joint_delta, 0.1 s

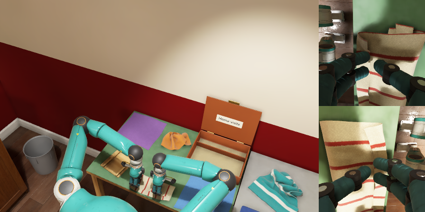R joints 130 58 -83 126 103 -82 -90, 387 -67 49, -3 0 -100, -100 -9 3, 2, tips 0 -10 144, 12 10 146, -12 9 146. L joints 133 57 -86 126 -77 79 97, 382 56 45, -2 0 -100, 100 0 -2, 5, tips 0 11 145, 12 -11 146, -12 -11 146. Torso joints 296. Base. Camera -341 -406 1336, 68 32 -66, 43 -90 0

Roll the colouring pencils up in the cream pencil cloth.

R485495492494483507487498t500508497i500494498m500493498 L490495489493486491496495t500493497i500506498m500506498 T501
